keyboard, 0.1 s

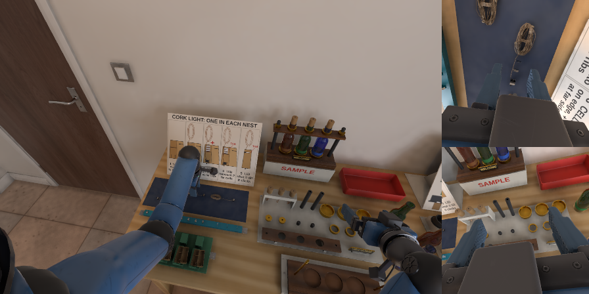R 399 563 276, 15 57 80, 98 0 -18, 94. L -114 823 515, 1 100 -1, 20 1 98, 40. Base. Camera 866, 0 73 68, 100 0 0

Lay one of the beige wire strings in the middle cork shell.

L> f1
